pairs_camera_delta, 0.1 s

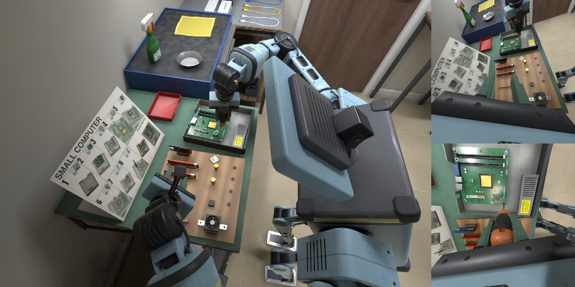R 29 -104 991, -3 58 81, 100 1 3, 33. L -105 91 655, 0 -31 95, 81 55 18, 35. Base. Camera 911, 0 -59 -81

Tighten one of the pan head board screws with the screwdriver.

R: position x=-2 y=+1 z=+3 rotation rx=-0.1 ry=+6.5 rz=+9.9 grip=-33 | L: position x=-1 y=+0 z=+1 | base forward=+0 left=+0 turn_left=+0.0
